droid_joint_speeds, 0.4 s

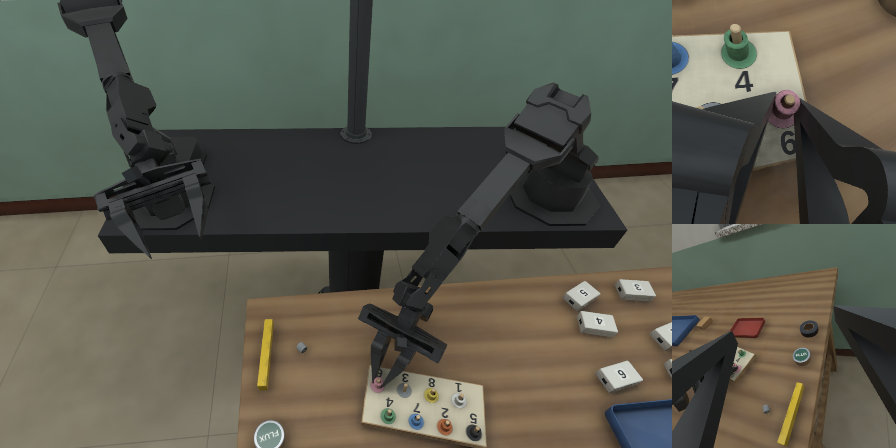R joints 26 -24 132 -45 -1 -132, 430 -285 1107, 85 43 -29, 44 -90 -6, 66. L joints 49 44 79 -39 18 -131, 510 10 833, 59 -39 -71, -55 -83 0, 14. Camera 791 -69 1525, -68 1 -73, 1 100 0

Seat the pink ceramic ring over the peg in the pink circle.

[0.00, 0.00, 0.00, 0.00, 0.00, 0.00, 0.00, 0.00, 0.02, 0.00, -0.03, -0.02, 0.02, 0.94]
